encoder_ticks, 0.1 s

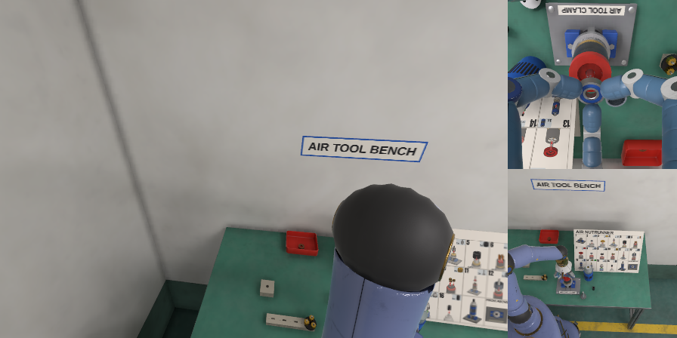R joints 7 11 -55 131 12 44 -107, 228 -273 167, 0 0 -100, 80 59 0, 20, tips 0 -19 133, 15 8 132, -15 9 133. Torso joints 540. Base. Camera 27 125 789, 83 -25 -51, -28 -96 0
2122,2169,1417,3536,2190,2546,830,20,0,-19,133,15,8,132,-15,9,133,540,0,0,2048

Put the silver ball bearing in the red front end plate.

2133,2180,1424,3539,2204,2536,816,5,0,-15,131,12,6,130,-11,5,130,540,0,0,2048
